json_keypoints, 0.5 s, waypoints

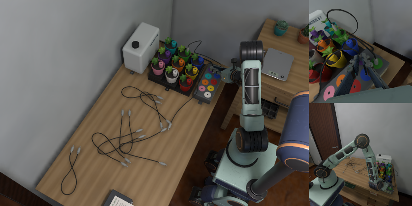R 333 -495 86, 72 -41 -57, -54 -84 -7, 12. Base. Camera 179 608 1511, 22 -44 -87, -89 -46 0
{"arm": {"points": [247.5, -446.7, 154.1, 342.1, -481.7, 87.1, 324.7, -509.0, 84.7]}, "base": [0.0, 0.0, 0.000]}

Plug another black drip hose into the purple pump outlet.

{"arm": {"points": [249.2, -446.0, 129.5, 336.5, -483.2, 55.4, 325.8, -500.0, 53.9]}, "base": [-0.2, 0.0, 0.000]}
